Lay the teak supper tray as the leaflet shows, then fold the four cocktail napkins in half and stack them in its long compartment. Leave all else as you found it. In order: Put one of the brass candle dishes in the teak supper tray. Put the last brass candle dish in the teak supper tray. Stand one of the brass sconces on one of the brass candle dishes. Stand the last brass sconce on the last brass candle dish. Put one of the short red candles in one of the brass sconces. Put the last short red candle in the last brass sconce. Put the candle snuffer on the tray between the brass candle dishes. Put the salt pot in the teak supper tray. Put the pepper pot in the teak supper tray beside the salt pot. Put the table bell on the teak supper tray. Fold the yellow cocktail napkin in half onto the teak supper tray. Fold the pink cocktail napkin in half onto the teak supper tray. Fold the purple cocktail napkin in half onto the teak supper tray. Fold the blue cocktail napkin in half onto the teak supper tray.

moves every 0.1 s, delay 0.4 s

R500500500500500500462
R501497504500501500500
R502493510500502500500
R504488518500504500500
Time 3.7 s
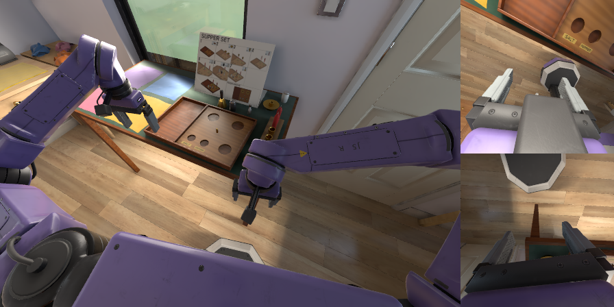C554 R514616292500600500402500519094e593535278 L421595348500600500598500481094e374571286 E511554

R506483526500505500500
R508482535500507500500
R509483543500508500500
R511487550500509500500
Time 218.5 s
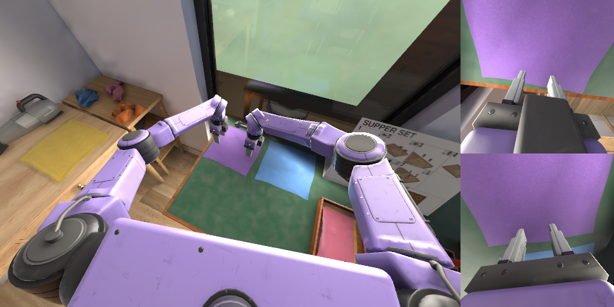C558 R523667359500600500545500589047e573580300 L484667380500600500455500411047e428597318 E510558

R499507499 L499507500500501500500
R499511499 L499511500
R499511499500501500500 L499512500
R499512499 L499512499
R499510499 L499510499
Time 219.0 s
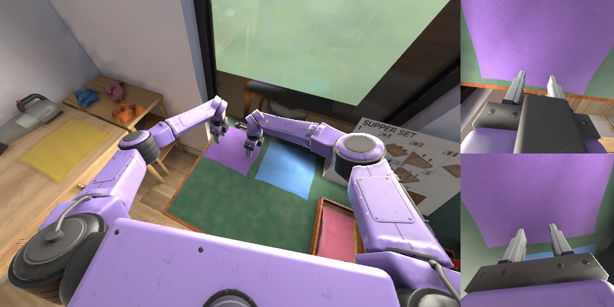C558 R523668359500600500545500589047e573580300 L484667380500600500455500411047e429598318 E510558

R499507499 L499507500
R499504500 L499504500
hold
hold
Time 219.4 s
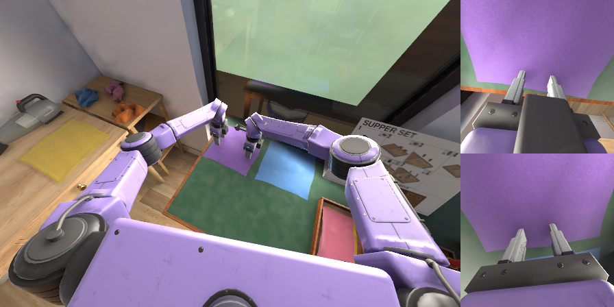C558 R523671359500600500546500589047e572582300 L483671379500600500454500411047e430599317 E510558

hold
R500503500500500500497 L500503500500501500497
hold
L500503500500501500497
R500503501500500500497 L500503501500500500500
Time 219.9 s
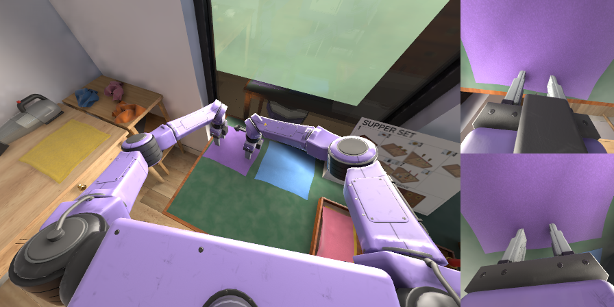C558 R523672359500600500546500589047e571583300 L483672380500600500454500411047e430600317 E510558

L500503501500500500497
R500503501500500500497
L500503501500500500497
R500503501500500500497
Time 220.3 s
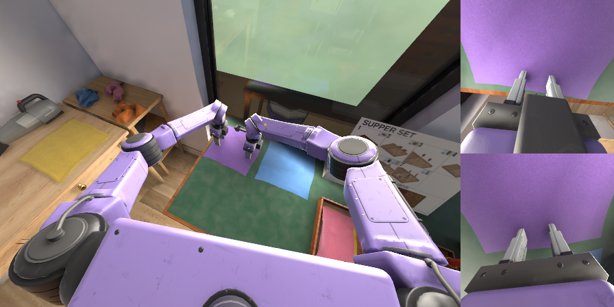C557 R523672359500600500546500589043e572583300 L483672380500600500453500412043e430600318 E510558

L500503501500500500497
R500503501500500500497
L500503501500500500497
R500503501500500500497
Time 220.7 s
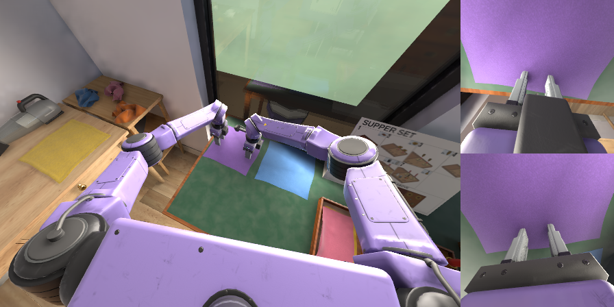C557 R523672359500600500546500589038e572583300 L483672380500600500453500411038e430600318 E510558

L500503501500500500497
R501503501500500500497
L500503501500500500497
R501503501500500500497
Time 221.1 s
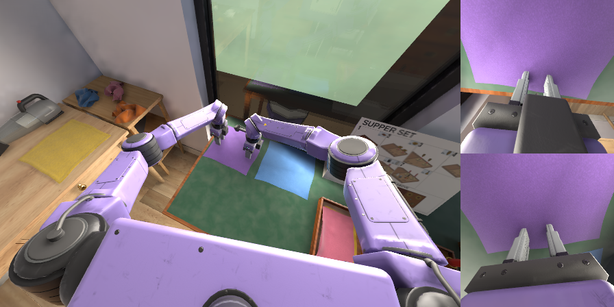C558 R523672359500600500546500589034e572583300 L483672380500600500453500412033e430600318 E510558

L500503501500500500497
R501503501500500500497
L500503501500500500497
R501503501500500500497
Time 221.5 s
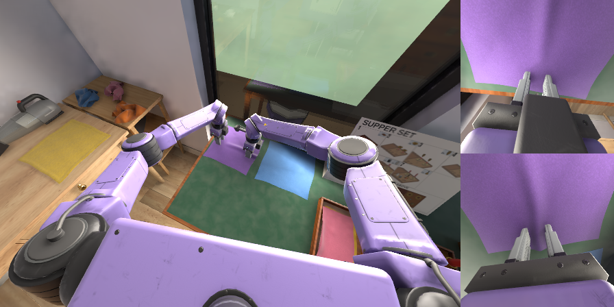C558 R523672359500600500546500589029e572583300 L483672380500600500453500412029e430600318 E510558

L500503501500500500497
R500503501500500500497
L500503501500500500497
R500503501500500500497
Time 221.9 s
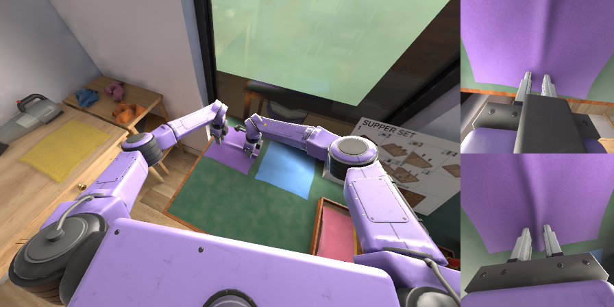C558 R523672359500600500546500589025e572583300 L483672380500600500453500412024e430600318 E510558

L500503501500500500497
R501503501500500500497
L500503501500500499497
R501503501500500500497
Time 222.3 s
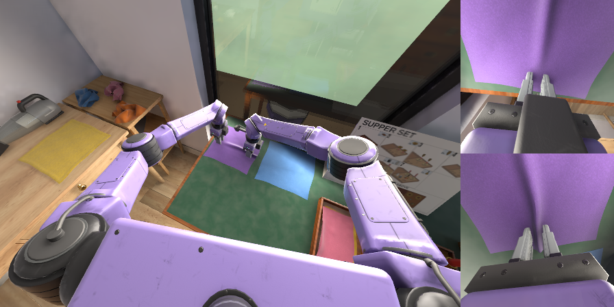C558 R523672359500600500546500589020e572583300 L483672380500600500453500412020e430600318 E510558

L500503501500500500497
R501503501500500500497
L500503501500500500497
R501503501500500500497
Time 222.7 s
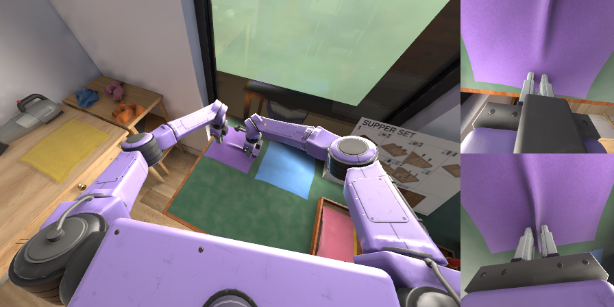C558 R523672359500600500546500589016e572583300 L483672380500600500453500412015e430600318 E510558

L500503501500500500497
R501503501500500500497
L500503501499500500497
R501503501499500500497
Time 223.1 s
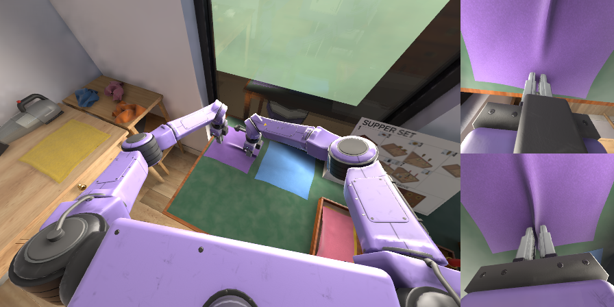C558 R523672359500600500546500589012e572583300 L483672380500600500453500412010e430600317 E510558

hold
R501503501500500500497
hold
hold
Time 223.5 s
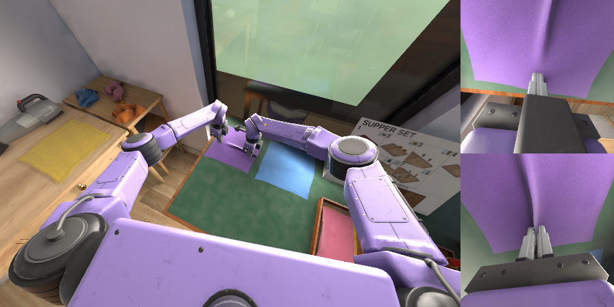C558 R523672359500600500546500589002e572583300 L483672380500600500453500412000e430600317 E510558

R501503501500500500507
hold
hold
hold
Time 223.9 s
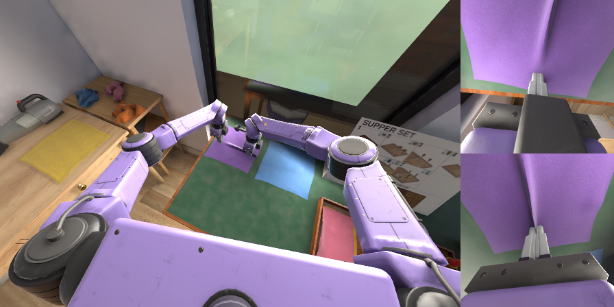C558 R523672359500600500546500589002e572583300 L483672380500600500453500412000e430600318 E510558

hold
L500499501
L500496501
L500492501
L500490501
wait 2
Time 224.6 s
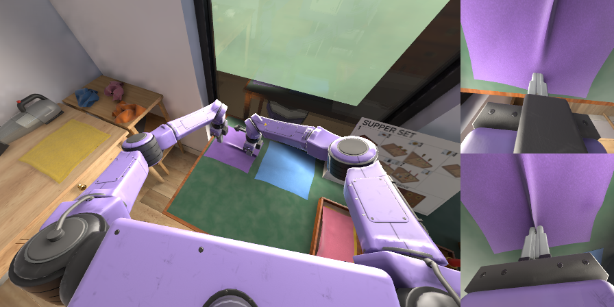C558 R523672359500600500546500589002e572583300 L483672380500600500453500412000e430600317 E510558

L500499500
hold
hold
hold
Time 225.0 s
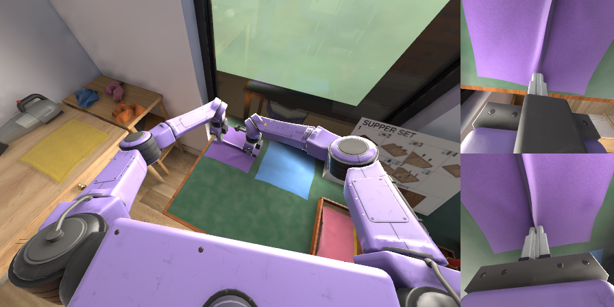C558 R523672359500600500546500589002e572583300 L483669380500600500453500412000e429598318 E510558

L501500501500500500540
L501500501500500500540
L501500501500500500534
hold
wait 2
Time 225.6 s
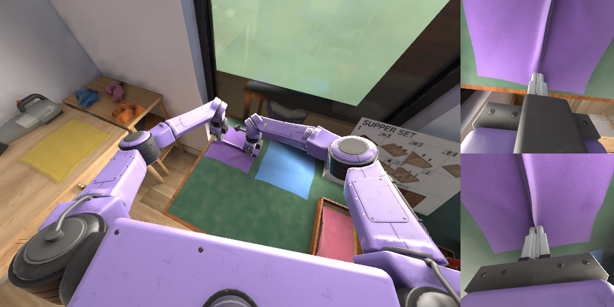C558 R523672359500600500546500589002e572583300 L483669380500600500453500412013e429598318 E510558

L500501500
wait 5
L500501501
hold
L501501502
hold
hold
hold
hold
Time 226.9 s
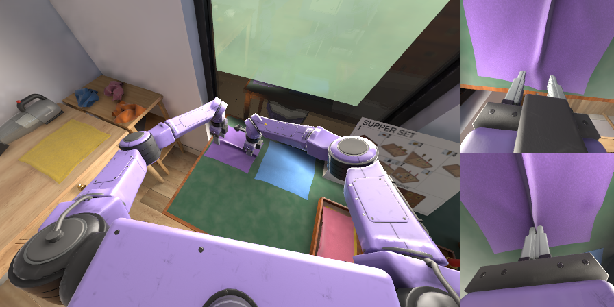C558 R523672359500600500546500589002e572583300 L483669380500600500453500412047e429598318 E510558

L500504501
L501507502
L501509502
L501509502
L500507501
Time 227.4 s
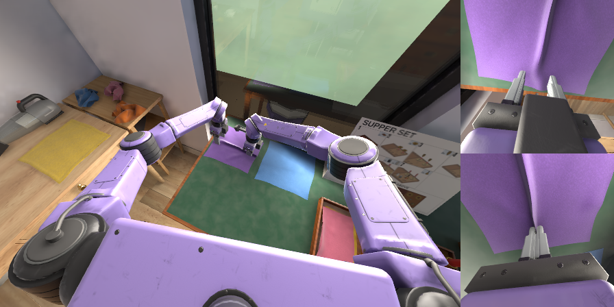C558 R523672359500600500546500589002e572583300 L483669380500600500453500412047e430598318 E510558

L500506501
hold
hold
hold
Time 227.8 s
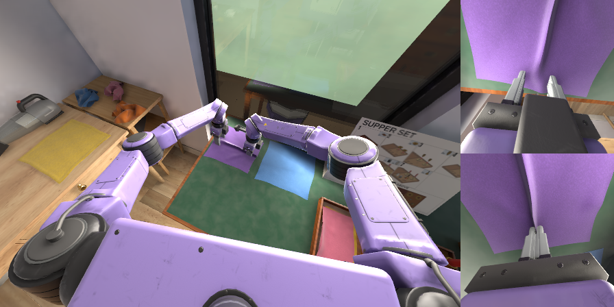C558 R523672359500600500546500589002e572583300 L484671380500600500453500412047e431599318 E510558

L500503501500500500497
hold
hold
L500503500500500500497
hold
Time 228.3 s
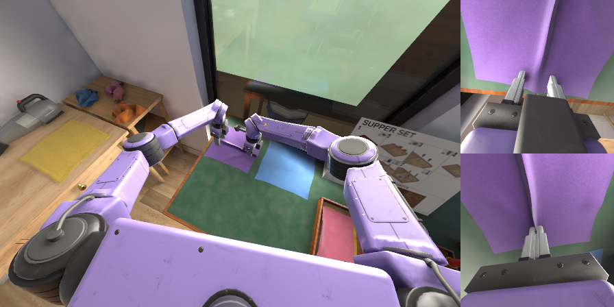C558 R523672359500600500546500589002e572583300 L484672380500600500453500412047e431599318 E510558

L500503500500500500497
hold
L500503501500500500497
hold
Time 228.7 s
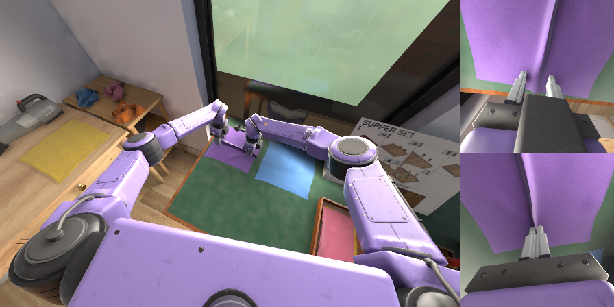C558 R523672359500600500546500589002e572583300 L484672381500600500453500412042e431599318 E510558

L500503501500500500497
hold
L500503501500500500497
hold
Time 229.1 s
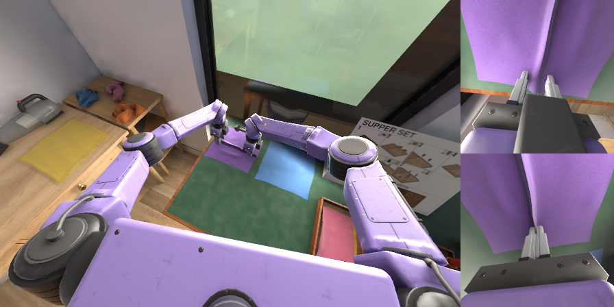C558 R523672359500600500546500589002e572583300 L484672380500600500453500412037e431599318 E510558

L500503501500499500497
hold
L500503501500500500497
hold
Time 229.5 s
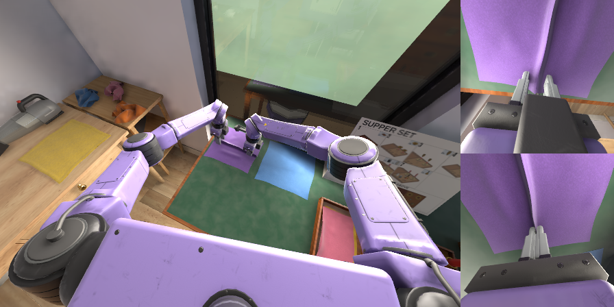C558 R523672359500600500546500589002e572583300 L484672380500600500453500412033e431599318 E510558

L500503501500500500497
hold
L500503501500500500497
hold
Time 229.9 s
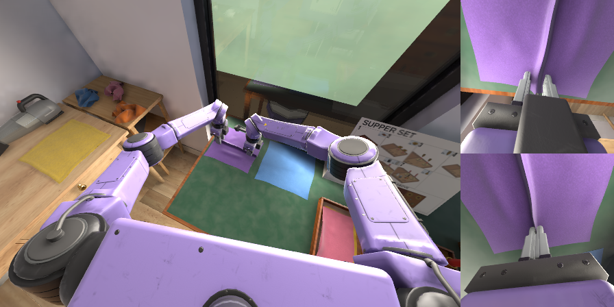C558 R523672359500600500546500589002e572583300 L484672380500600500454500411028e431599318 E510558

L500503501500500500497
hold
L500503501500500500497
hold
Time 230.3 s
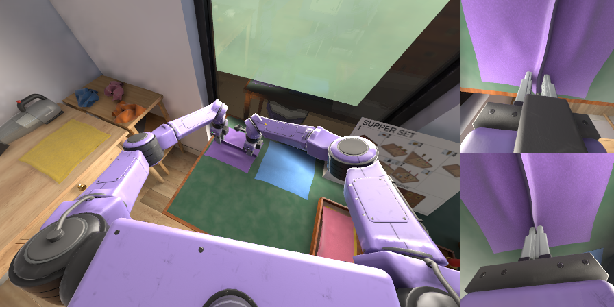C558 R523672359500600500546500589002e572583300 L484672380500600500454500411023e431599318 E510558

L500503501499500500497
hold
L500503501500500500497
L500503500500500500500
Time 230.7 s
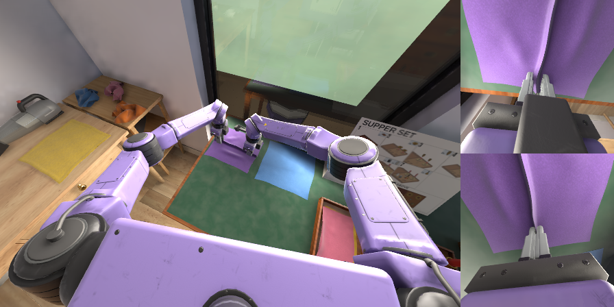C558 R523672359500600500546500589002e572583300 L484672380500600501453500411019e431599318 E510558

L500503500500500500497
hold
L500503500500500500497
hold
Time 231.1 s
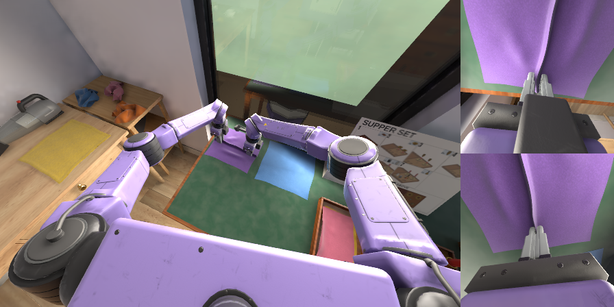C558 R523672359500600500546500589002e572583300 L484672381500600500453500412014e431599318 E510558

L500503500500500500497
hold
hold
hold
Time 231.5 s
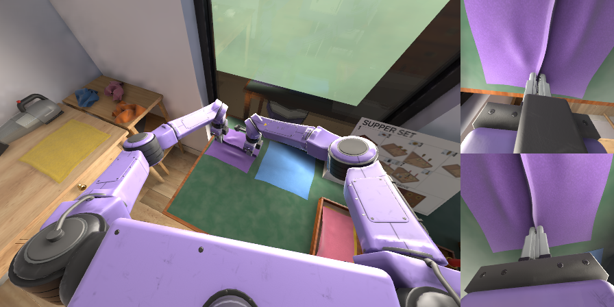C558 R523672359500600500546500589002e572583300 L484672381500600501453500412007e431599318 E510558

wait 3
R501501501500500500504 L500500501499500500497
R501497501 L500497501
R501493501 L500492501
R501488500 L500488500500500500504
R500483499 L500483499
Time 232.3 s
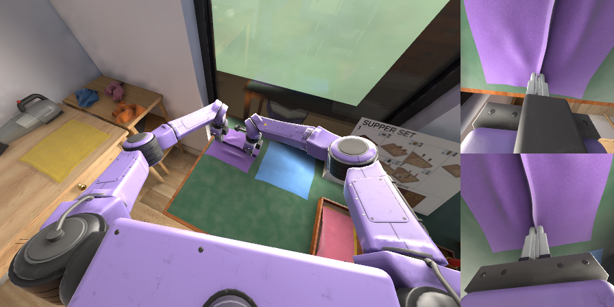C558 R523672359500600500546500589002e572583300 L484672380500600501453501412002e431599318 E510558

R500480499 L500480499e494495501
R500477500 L499477500
R500475500 L500475500
R500473500 L500473500
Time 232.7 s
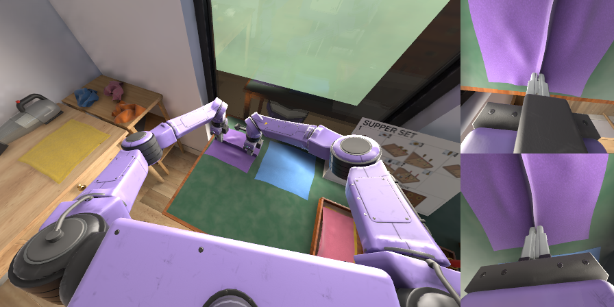C558 R523670359500600500546500589002e572582299 L484670380500600500453500412002e430598317 E510558

R500472500 L500472500
R500471500 L500472499
R500471500 L500472500
R500472500 L500471500
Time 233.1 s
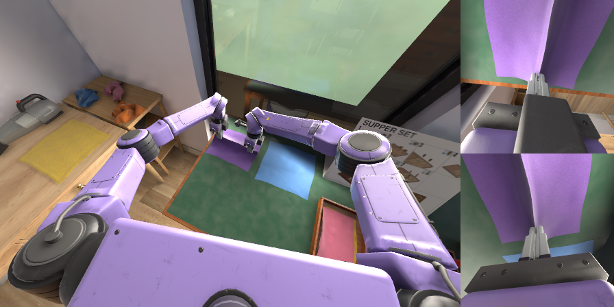C558 R523663359500600500546500589002e574578300 L484663380500600500453500411002e428596318 E510558

R500472500 L500471500
R500472500 L500471500500501500500
R500471500499501500500 L499472499
R500472500 L500472500
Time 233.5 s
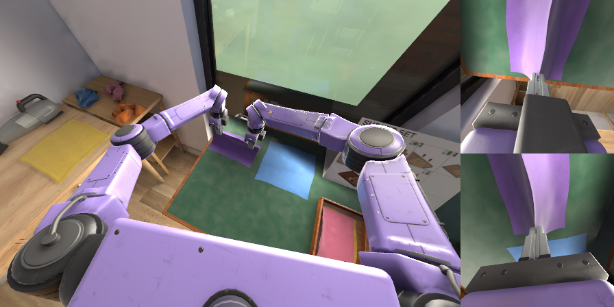C558 R523654359500600500546500589002e576573300 L484654380500600500453500412002e426593319 E510558

R500472500 L500472500
R500474500 L500473500
R500475500 L500476500
R500479499 L500479500
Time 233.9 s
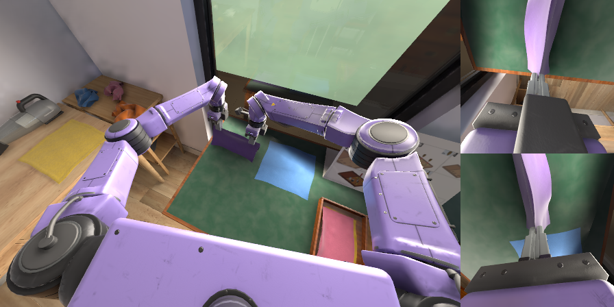C558 R523646359500600500547500588002e577568299 L483645380500600500453500412002e425588320 E510558

R500482499 L500482500
R500488499 L500487500
R500493500
hold
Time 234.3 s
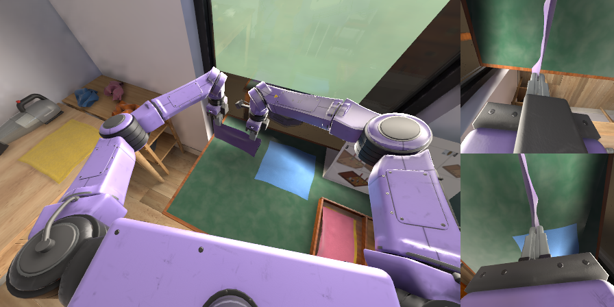C558 R523638359499600499547501588002e578564299 L483637380500600500453500412002e424584321 E510558

hold
hold
hold
hold
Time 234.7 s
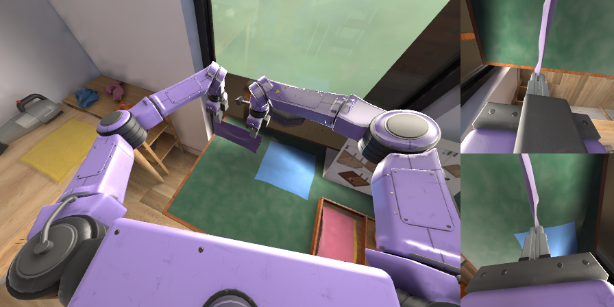C558 R523634359500600499547501588002e578561298 L483633380500600500453500412002e424582321 E510558

L500500499
hold
hold
hold
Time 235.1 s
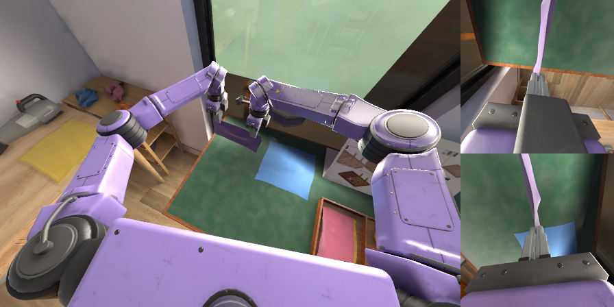C558 R523634359500600499547501588002e578561298 L483633380500600500453500412002e424581321 E510558

hold
L500499500
hold
hold
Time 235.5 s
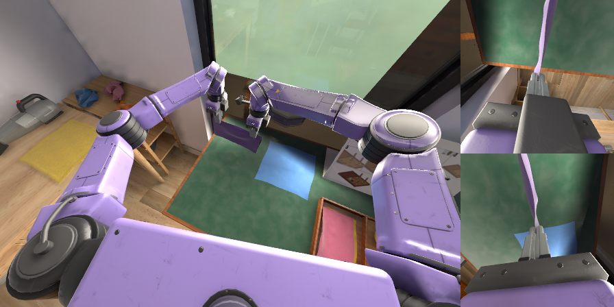C558 R523634359500600499547501588002e578561298 L483633380500600500453500412002e424582321 E510558

hold
hold
hold
hold
B500500496
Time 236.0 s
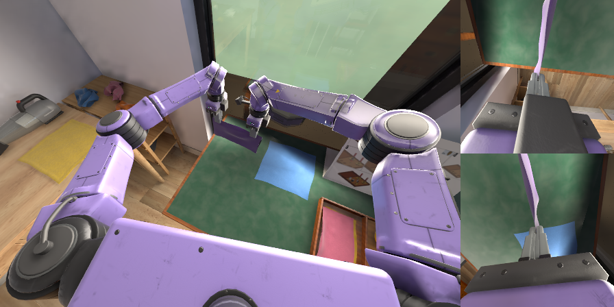C558 R523634359500600499547501588002e578561298 L483633380500600500453500412002e424581321 E510558

B500500488
B500500475
R502500500 B500500461
L502500499 B500500449
R503500499 L503500499 B500500439
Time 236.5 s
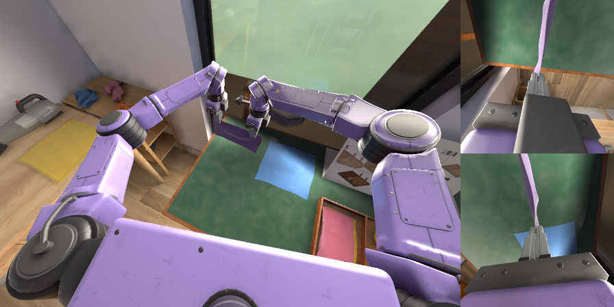C558 R523634359500600499547501588002e578561299 L484633380500600500453500412002e424581321 E510558

R502500499 B500500431
L502500500500501500500 B500500425
B500500420
L501499500 B500500418
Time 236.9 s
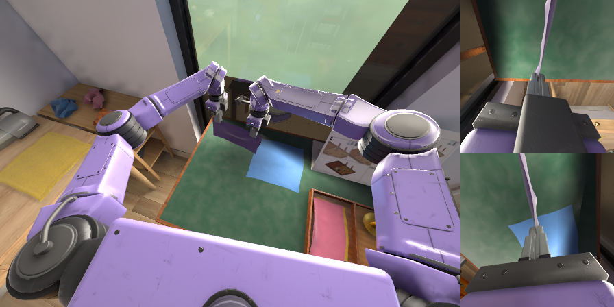C558 R523634359500600499547501588002e577561300 L484633380500600500453500412002e422581319 E510558

B500500417
R501500499 B500500420
B500500424
B500500430
